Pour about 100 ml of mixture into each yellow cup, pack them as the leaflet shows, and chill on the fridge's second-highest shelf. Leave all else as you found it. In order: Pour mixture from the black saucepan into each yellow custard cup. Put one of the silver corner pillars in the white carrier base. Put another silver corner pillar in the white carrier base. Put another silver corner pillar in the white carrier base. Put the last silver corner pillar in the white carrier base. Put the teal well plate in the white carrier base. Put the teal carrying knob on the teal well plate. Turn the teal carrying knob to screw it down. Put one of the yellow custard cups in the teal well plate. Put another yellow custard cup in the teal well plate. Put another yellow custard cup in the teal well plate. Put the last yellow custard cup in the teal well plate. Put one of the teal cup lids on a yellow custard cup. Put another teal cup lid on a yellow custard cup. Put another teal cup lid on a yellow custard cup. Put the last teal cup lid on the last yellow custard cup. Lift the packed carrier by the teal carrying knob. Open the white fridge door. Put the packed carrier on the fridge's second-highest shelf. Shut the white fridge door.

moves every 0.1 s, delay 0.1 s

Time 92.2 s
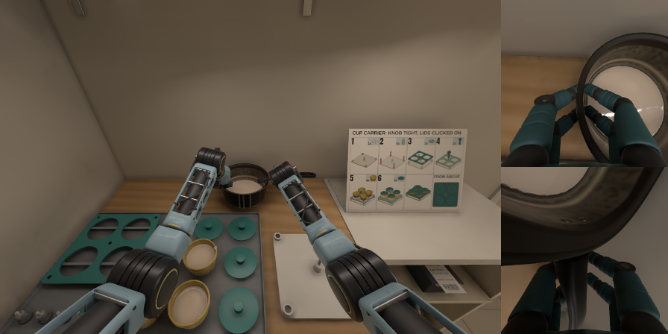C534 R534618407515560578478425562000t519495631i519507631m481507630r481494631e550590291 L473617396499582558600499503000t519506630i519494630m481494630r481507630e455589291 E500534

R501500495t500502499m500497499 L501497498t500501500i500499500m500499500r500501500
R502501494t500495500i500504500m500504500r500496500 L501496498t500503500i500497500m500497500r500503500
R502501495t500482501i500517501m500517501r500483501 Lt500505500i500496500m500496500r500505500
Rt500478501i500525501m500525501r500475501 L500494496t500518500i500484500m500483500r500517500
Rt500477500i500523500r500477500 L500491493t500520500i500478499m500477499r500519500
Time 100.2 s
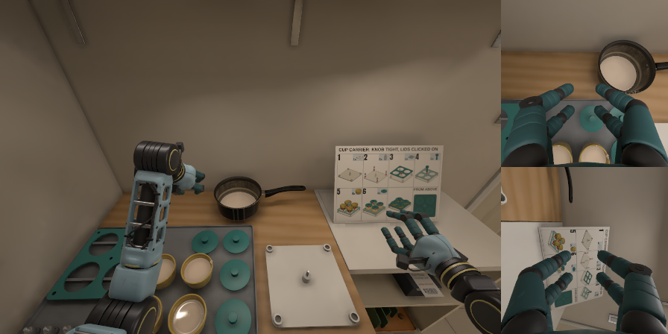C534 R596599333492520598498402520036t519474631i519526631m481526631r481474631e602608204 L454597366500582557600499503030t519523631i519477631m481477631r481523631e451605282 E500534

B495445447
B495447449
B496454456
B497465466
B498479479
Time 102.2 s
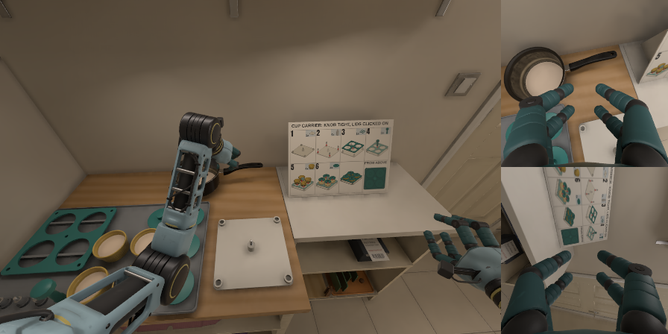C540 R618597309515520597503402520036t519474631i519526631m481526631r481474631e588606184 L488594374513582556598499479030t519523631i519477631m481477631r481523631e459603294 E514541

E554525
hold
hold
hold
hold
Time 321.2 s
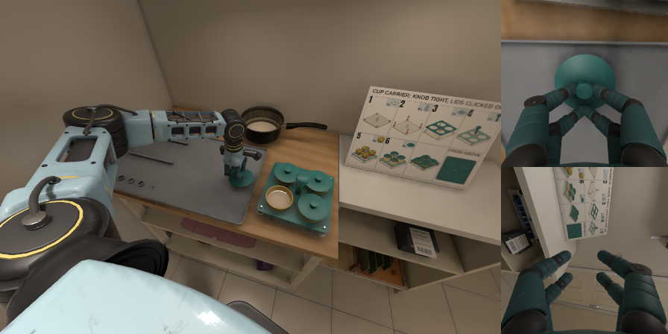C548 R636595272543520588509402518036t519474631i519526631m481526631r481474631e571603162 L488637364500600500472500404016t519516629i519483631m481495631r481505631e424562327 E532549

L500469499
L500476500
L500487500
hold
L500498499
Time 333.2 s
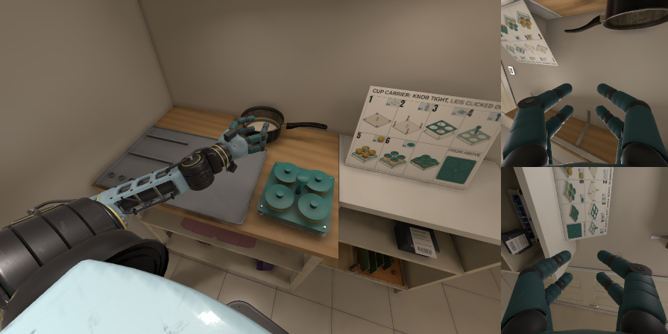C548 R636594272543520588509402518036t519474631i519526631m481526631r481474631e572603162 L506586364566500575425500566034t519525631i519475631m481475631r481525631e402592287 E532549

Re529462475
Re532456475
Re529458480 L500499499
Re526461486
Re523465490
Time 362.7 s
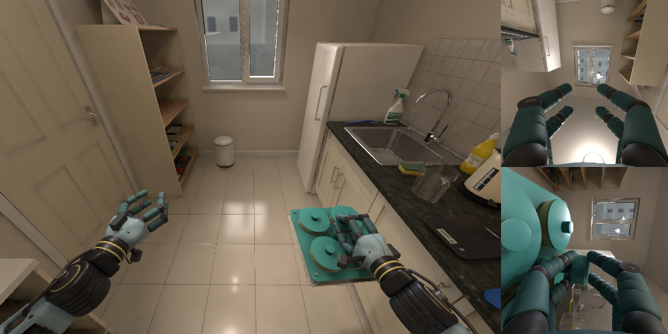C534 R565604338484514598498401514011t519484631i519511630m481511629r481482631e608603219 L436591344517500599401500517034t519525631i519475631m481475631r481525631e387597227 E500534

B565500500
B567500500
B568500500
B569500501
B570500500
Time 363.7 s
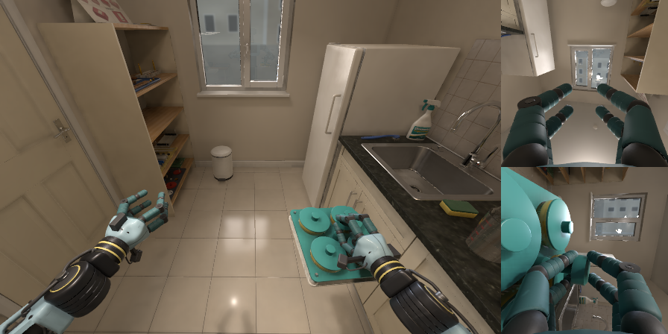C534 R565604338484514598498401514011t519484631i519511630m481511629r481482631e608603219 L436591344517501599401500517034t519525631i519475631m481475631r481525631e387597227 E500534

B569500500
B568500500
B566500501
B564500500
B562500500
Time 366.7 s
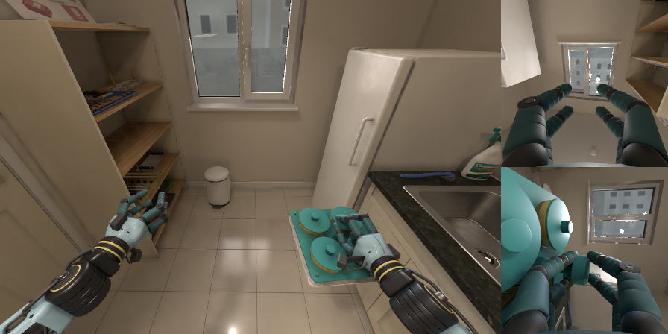C534 R565604339484513598498401513011t519484631i519511630m481511629r481482631e608603218 L436590345517500599401500517034t519525631i519475631m481475631r481525631e387597226 E500534

B557500500
B556500500
B552500500
B546500500
B536500499
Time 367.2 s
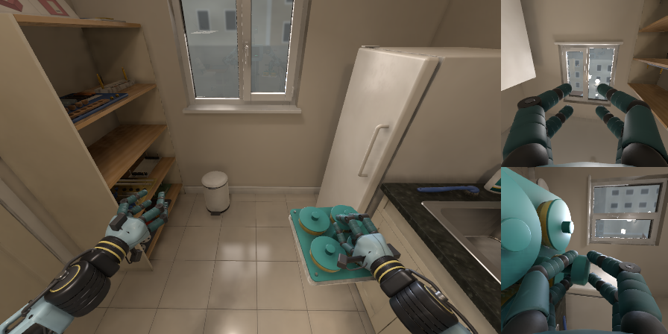C534 R565604337484514598498401514011t519484631i519511630m481511629r481482631e608603216 L436591343517501599401500517034t519525631i519475631m481475631r481525631e387596224 E500534

B523500499
B510501499
B507506493
B513515482
B525526469
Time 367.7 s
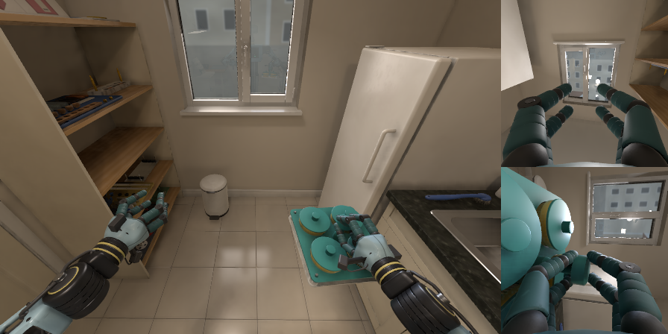C534 R565604337484513598498401513011t519484631i519511630m481511629r481481631e607603214 L436591343517500599401500517034t519525631i519475631m481475631r481525631e386596222 E500534

B534535459
B541541452
B545544448
B546544446
B544542448
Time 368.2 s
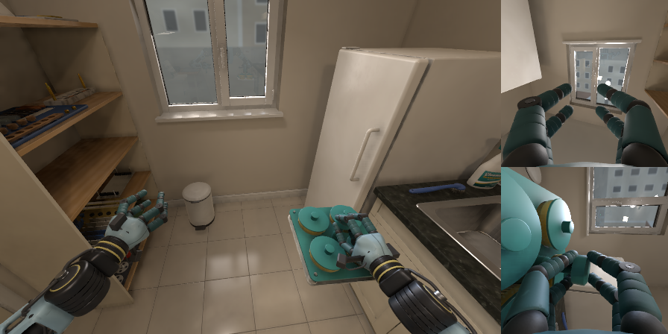C534 R566604338484514598497401514011t519484631i519511630m481511629r481481631e606603215 L436591344517501599401500517034t519525631i519475631m481475631r481525631e386597228 E500534

B538538454
B531531463
B521521474
B511511487
hold
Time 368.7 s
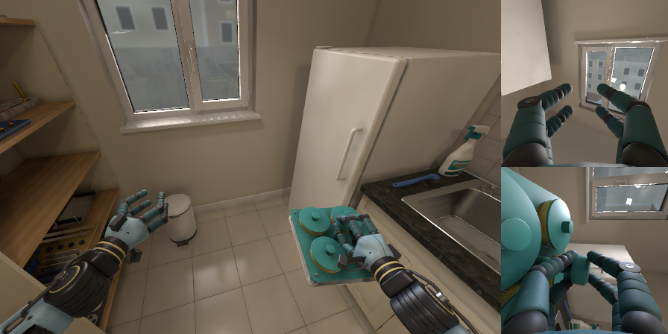C534 R566604337484514598497401514011t519484631i519511630m481511629r481481631e609603213 L437592343517501599401500517034t519525631i519475631m481475631r481525631e388596222 E500534

B501501499
B501501498
B502502497
B503503497
B504504496
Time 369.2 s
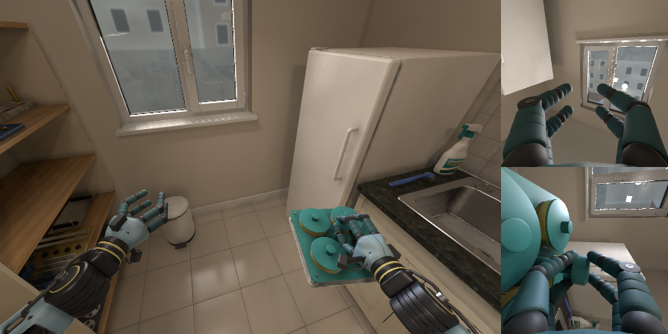C534 R565604338484514598498401514011t519484631i519511630m481511629r481482631e607603216 L436591344517500599401500517034t519525631i519475631m481475631r481525631e386597225 E500534

B505505494
B505506493
B505506493
B506506493
B507507492
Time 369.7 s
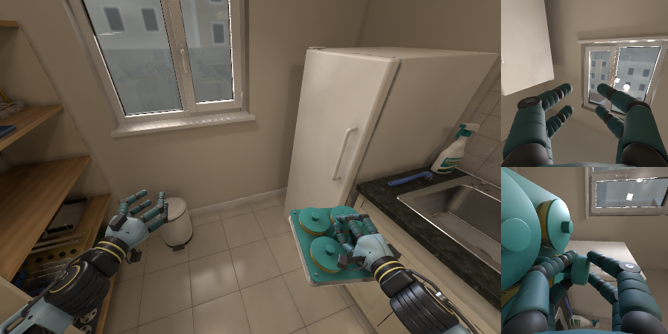C534 R565604338484514598498401514011t519484631i519511630m481511629r481482631e608603215 L436591344517500599401500517034t519525631i519475631m481475631r481525631e387597224 E500534

B507507491
B507508491
B507508491
B508508491
B508508491
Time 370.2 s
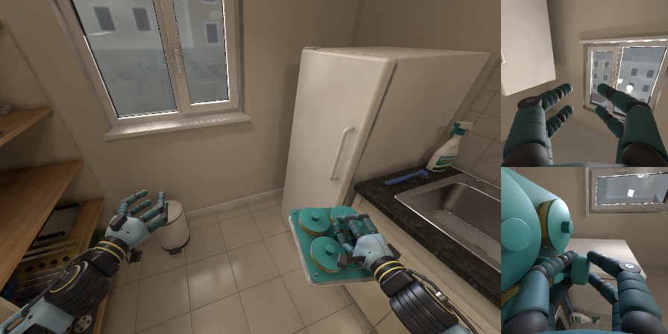C534 R565604338484514598498401514011t519484631i519511630m481511629r481482631e607603215 L436591344517500599401500517034t519525631i519475631m481475631r481525631e387597224 E500534

B508508490
B507508490
B508508490
B508508491
B507508491
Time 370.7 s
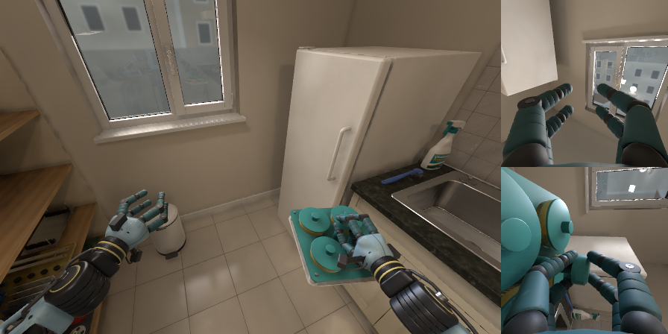C534 R565604338484514598498401514011t519484631i519511630m481511629r481482631e608603215 L436591344517500599401500517034t519525631i519475631m481475631r481525631e387597223 E500534

B506507492
B506507492
B506506493
B506506493
B505505494
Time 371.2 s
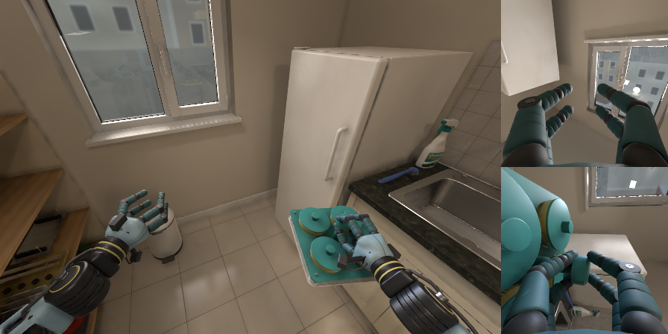C534 R565604338484514598498401514011t519484631i519511630m481511629r481482631e608603215 L436591344517500599401500517034t519525631i519475631m481475631r481525631e387597224 E500534

B504505495
B503504496
B503503497
B502502497
hold
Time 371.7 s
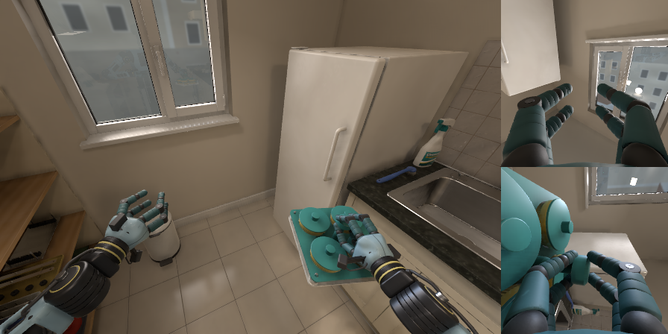C534 R565604338484514598498401514011t519484631i519511630m481511629r481482631e608603215 L436591344517500599401500517034t519525631i519475631m481475631r481525631e387597224 E500534

B501501499
hold
hold
hold
B501501499
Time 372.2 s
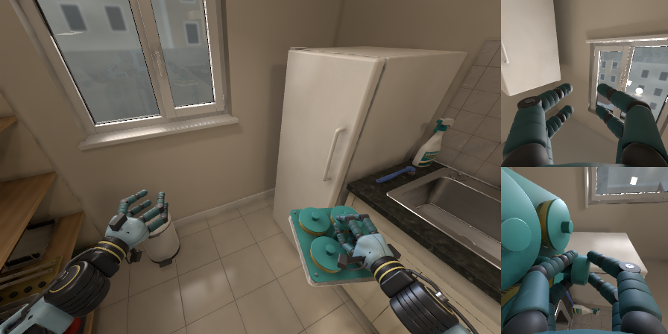C534 R565604338484514598498401514011t519484631i519511630m481511629r481482631e608603215 L436591344517500599401500517034t519525631i519475631m481475631r481525631e387597223 E500534

B501501498
B502501498
B502502498
B502502498
B502502497
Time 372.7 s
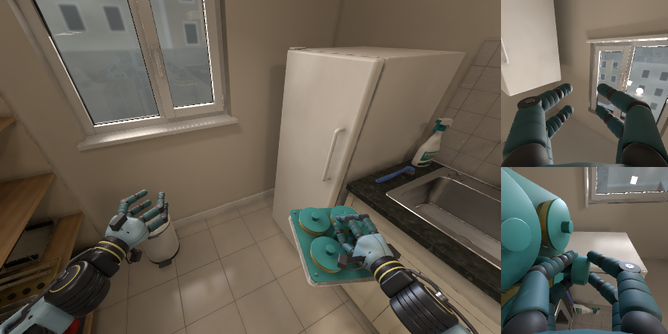C534 R565604338484514598498401514011t519484631i519511630m481511629r481482631e608603215 L436591344517500599401500517034t519525631i519475631m481475631r481525631e387597224 E500534

B502502497
B502503497
B503503497
B503503496
B503504496
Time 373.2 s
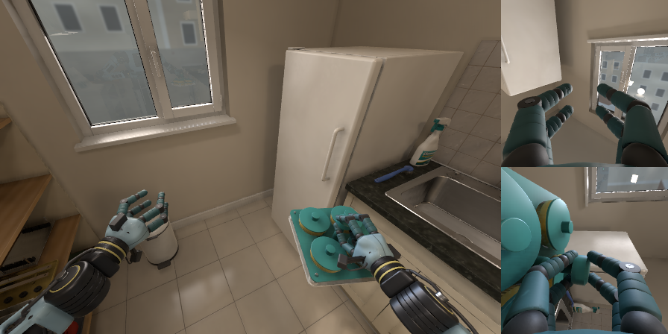C534 R565604338484514598498401514011t519484631i519511630m481511629r481482631e608603215 L436591344517500599401500517034t519525631i519475631m481475631r481525631e387597224 E500534

B503504496
B504504496
B504503495
B504504495
B503504495
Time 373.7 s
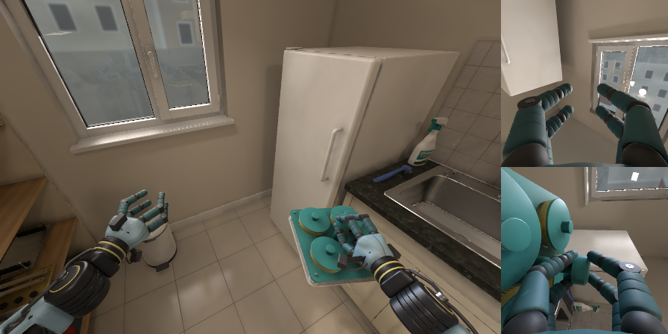C534 R565604338484514598498401514011t519484631i519511630m481511629r481482631e608603215 L436591344517500599401500517034t519525631i519475631m481475631r481525631e387597224 E500534

B503504496
B504504496
B504504495
B504504495
B504504495
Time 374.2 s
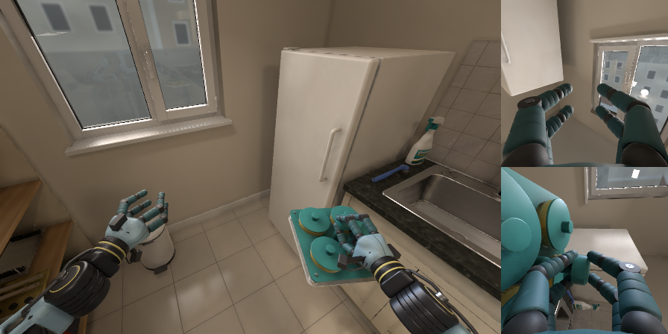C534 R565604338484514598498401514011t519484631i519511630m481511629r481482631e608603215 L436591344517500599401500517034t519525631i519475631m481475631r481525631e387597224 E500534

B504505495
B504504495
B504504495
B504504495
B504504495
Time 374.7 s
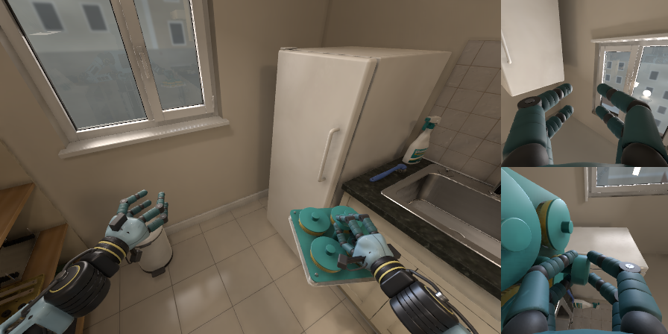C534 R565604338484514598498401514011t519484631i519511630m481511629r481482631e608603215 L436591344517500599401500517034t519525631i519475631m481475631r481525631e387597224 E500534

B504504496
B503504496
B503504496
B503503496
B503503496
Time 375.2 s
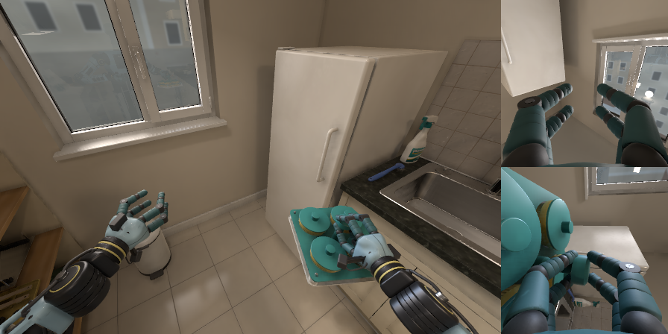C534 R565604338484514598498401514011t519484631i519511630m481511629r481482631e608603215 L436591344517500599401500517034t519525631i519475631m481475631r481525631e387597224 E500534

B503503496
B503503497
B503503497
hold
B502502498
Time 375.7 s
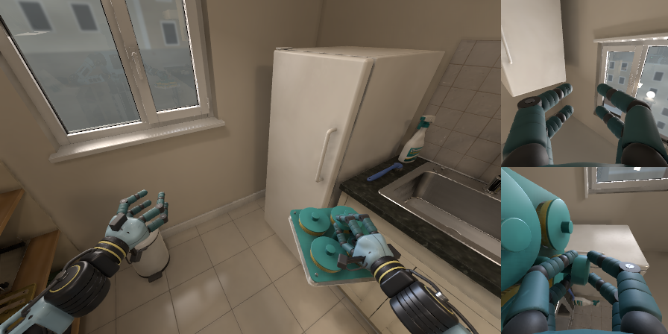C534 R565604338484514598498401514011t519484631i519511630m481511629r481481631e608603215 L436591344517500599401500517034t519525631i519475631m481475631r481525631e387597223 E500534

B502502498
B502502497
hold
B501501499
hold
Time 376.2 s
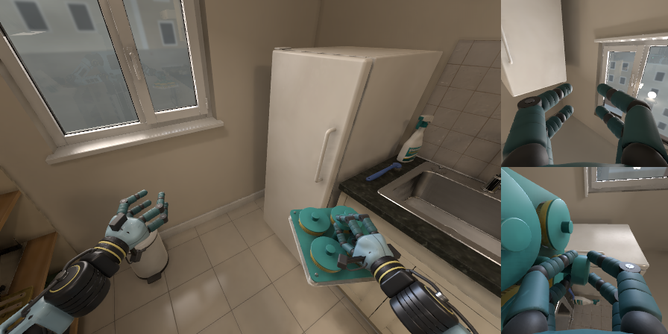C534 R565604338484514598498401514011t519484631i519511630m481511629r481482631e608603215 L436591344517501599401500517034t519525631i519475631m481475631r481525631e387597223 E500534

hold
B500501499
B504505494
B513513484
B523523472
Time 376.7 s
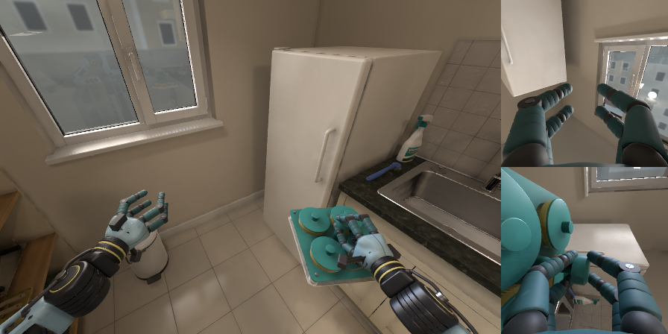C534 R565604338484513598498401513011t519484631i519511630m481511629r481482631e606603216 L436591344517500599401500517034t519525631i519475631m481475631r481525631e385597227 E500534

B532532462
B539539453
B545544448
B547546445
B546545446
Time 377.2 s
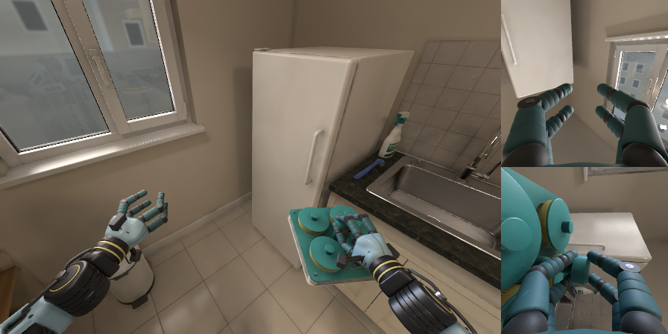C534 R565604338484514598498401514011t519484631i519511630m481511629r481482631e608603216 L436591344517500599401500517034t519525631i519475631m481475631r481525631e387597224 E500534

B542541450
B536535457
B527527467
B518518478
hold
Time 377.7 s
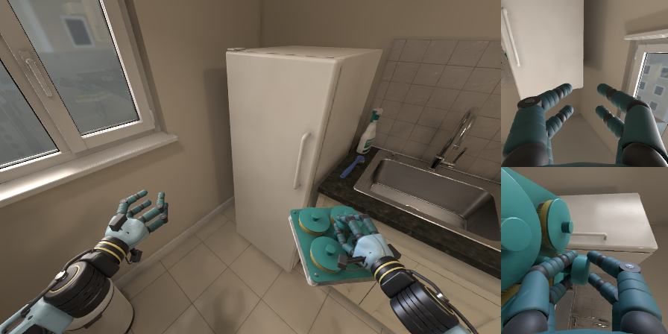C534 R566604337484514598497401514011t519484631i519511630m481511629r481482631e608603213 L437591343517501599401500517034t519525631i519475631m481475631r481525631e388596223 E500534

B502502497
B500501499
B501502498
B502502498
B504503496
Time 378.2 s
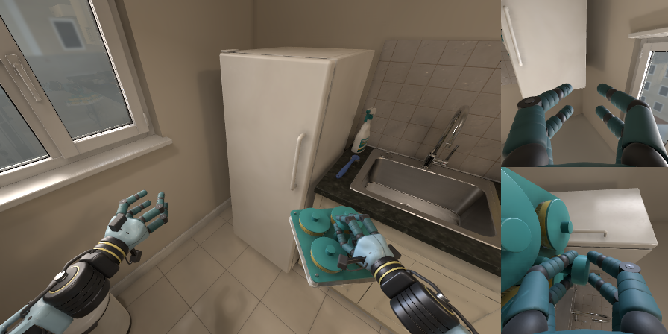C534 R565604338484514598498401513011t519484631i519511630m481511629r481482631e607603216 L436591344517500599401500517034t519525631i519475631m481475631r481525631e386597225 E500534

B505505495
B505505494
B505505494
B505506493
B506507492
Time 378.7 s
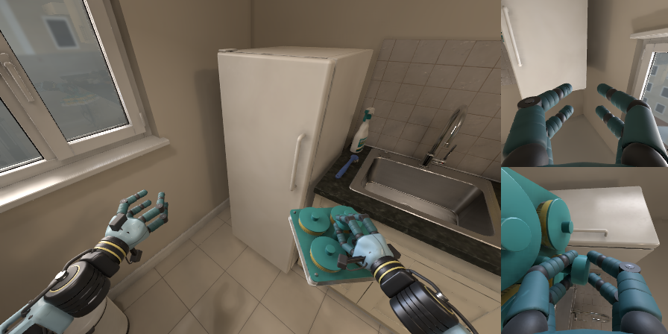C534 R565604338484514598498401514011t519484631i519511630m481511629r481481631e608603215 L436591343517500599401500517034t519525631i519475631m481475631r481525631e387597223 E500534

B507507492
B507507492
B507508491
B507508490
B508508490
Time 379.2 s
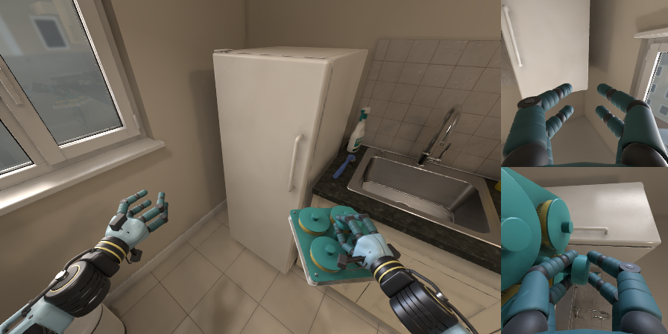C534 R565604338484514598498401514011t519484631i519511630m481511629r481481631e608603215 L436591344517501599401500517034t519525631i519475631m481475631r481525631e387597223 E500534

B508508491
B508509491
B508508490
B508508490
B507508491
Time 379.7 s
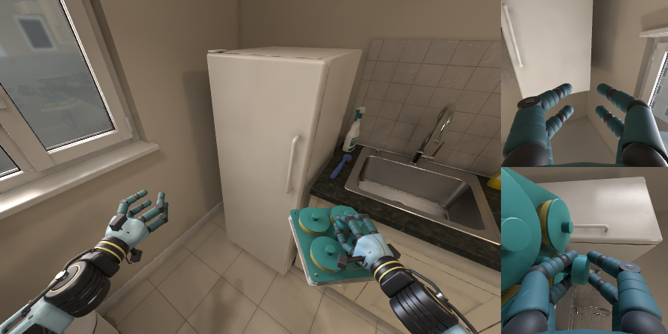C534 R565604338484514598498401514011t519484631i519511630m481511629r481481631e608603215 L436591344517500599401500517034t519525631i519475631m481475631r481525631e387597224 E500534

B507508492
B507507492
B506506492
B505506493
B505506494
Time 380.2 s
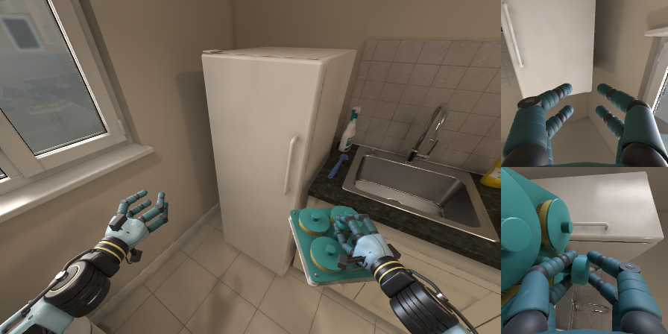C534 R565604338484514598498401514011t519484631i519511630m481511629r481482631e608603215 L436591344517501599401500517034t519525631i519475631m481475631r481525631e387597224 E500534

B505505494
B504504495
B503503496
B503503497
B502502497
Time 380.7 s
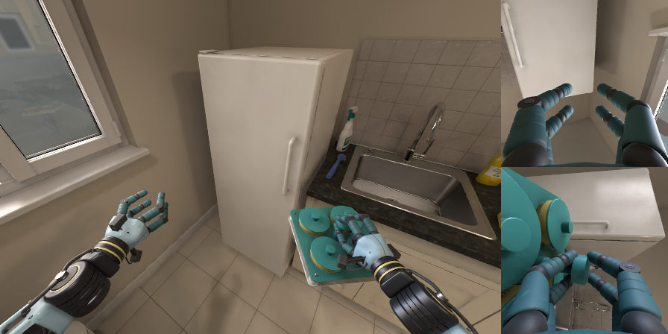C534 R565604338484514598498401514011t519484631i519511630m481511629r481481631e608603215 L436591344517500599401500517034t519525631i519475631m481475631r481525631e387597223 E500534

hold
hold
B500501500
hold
B501501499
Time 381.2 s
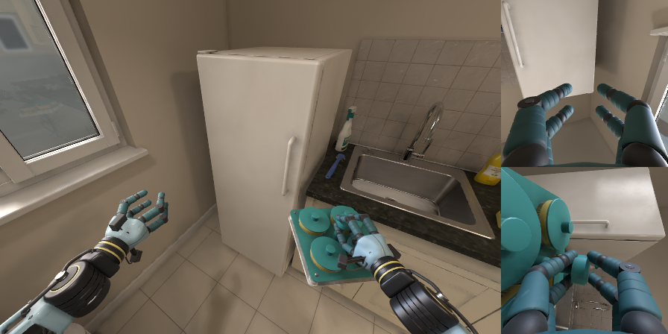C534 R565604338484514598498401514011t519484631i519511630m481511629r481482631e608603215 L436591344517500599401500517034t519525631i519475631m481475631r481525631e387597224 E500534

hold
B502501498
B502502498
B502502498
B502502498
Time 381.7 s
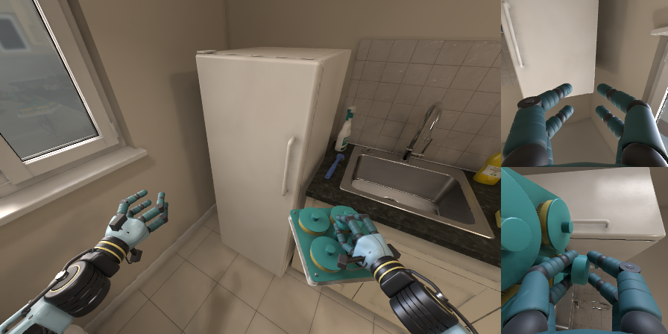C534 R565604338484514598498401514011t519484631i519511630m481511629r481482631e608603215 L436591344517500599401500517034t519525631i519475631m481475631r481525631e387597224 E500534

B502502497
B502503497
B502503497
B503503497
B503503496
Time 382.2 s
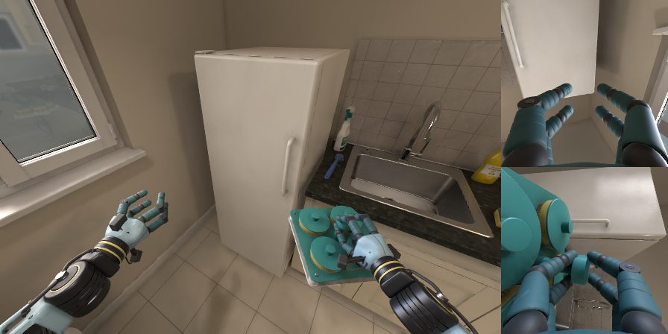C534 R565604338484514598498401514011t519484631i519511630m481511629r481481631e608603215 L436591344517500599401500517034t519525631i519475631m481475631r481525631e387597224 E500534

B503503496
B503503496
B504504496
B504504495
B504504495
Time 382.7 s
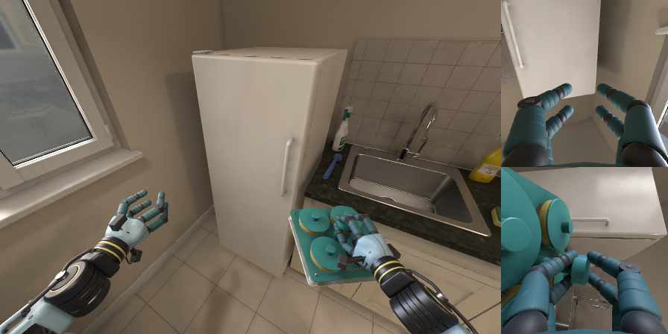C534 R565604338484514598498401514011t519484631i519511630m481511629r481482631e607603215 L436591344517500599401500517034t519525631i519475631m481475631r481525631e387597224 E500534

B504504495
B504504495
B504504495
B504504495
B504504495
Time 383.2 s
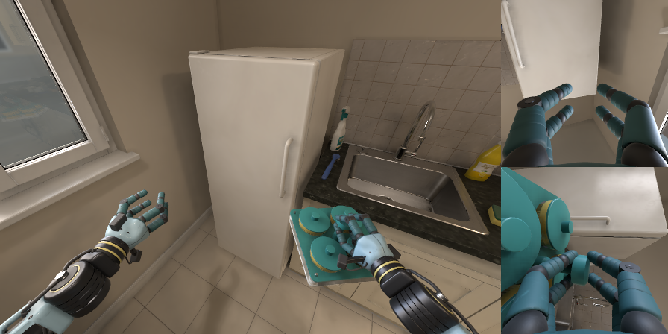C534 R565604338484514598498401514011t519484631i519511630m481511629r481482631e608603215 L436591344517500599401500517034t519525631i519475631m481475631r481525631e387597224 E500534

B504504495
B504505496
B504505496
B503504495
B503504495
